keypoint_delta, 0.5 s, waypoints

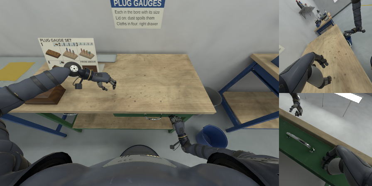R 247 715 275, -29 36 89, -11 -93 34, 0, tips 15 42 124, 23 51 125, 5 49 124, -10 41 61, -22 40 55. L -197 483 384, 14 99 4, -95 15 -27, 34, tips 14 -23 124, 24 -72 125, 7 -71 125, -10 -40 66, -22 -39 59. Base. Head 0 54. Camera 1493, 0 81 58, 100 0 0

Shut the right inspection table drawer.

R501500522500500500500500500t500504499i499498499m500501501r500500500l501501500 L500500500496501500505500502t500500500i500500500m500500500r500500500l501500500 B500500500
